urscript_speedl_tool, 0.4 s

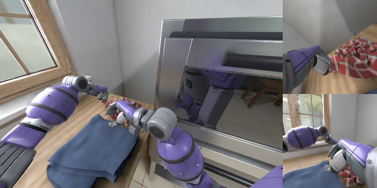R -128 299 262, -73 68 4, -34 -42 84, 31, tips 15 24 124, 21 69 125, 4 70 125, -12 71 121. L -236 373 474, -3 99 12, -32 11 -94, 0, tips 16 -44 121, 19 -58 125, 3 -59 124, -12 -54 122. Base. Head -20 34. Camera 1279, 0 56 83, 100 0 0

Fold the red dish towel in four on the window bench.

speedl(in_tool([0.000, 0.000, 0.000, 0.00, 0.00, 0.00]), a=5) # right
rq_move(174) # right
set_thumb([0.000, 0.000, 0.000]) # right
set_index([0.000, 0.000, 0.000]) # right
set_middle([0.000, 0.000, 0.000]) # right
set_ring([0.000, 0.000, 0.000]) # right
speedl(in_tool([-0.050, -0.030, -0.144, 0.08, 0.01, -0.04]), a=5) # left
rq_move(255) # left
set_thumb([0.000, 0.000, 0.000]) # left
set_index([0.000, 0.000, 0.000]) # left
set_middle([0.000, 0.000, 0.000]) # left
set_ring([0.000, 0.000, 0.000]) # left
set_base([0.000, 0.000, 0.000])
set_head([0.00, 0.00])
